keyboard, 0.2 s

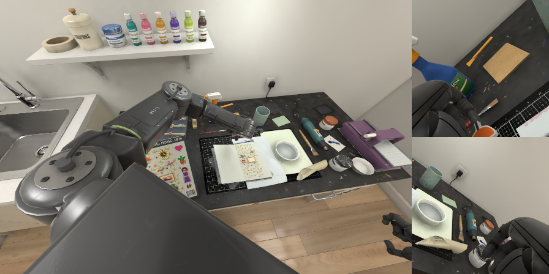R 491 464 8, 7 95 29, 24 -30 92, 22, tips 14 15 90, 14 63 92, 6 37 62, -8 34 55, -18 33 50. L 149 597 441, 0 100 0, 21 0 -98, 16, tips 14 -19 91, 14 -58 92, 5 -38 53, -9 -35 47, -18 -35 43. Base. Head 31 54. Camera 697, 0 81 58, 100 0 0

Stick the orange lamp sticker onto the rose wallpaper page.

L> x15 B -4 -14 -2.9
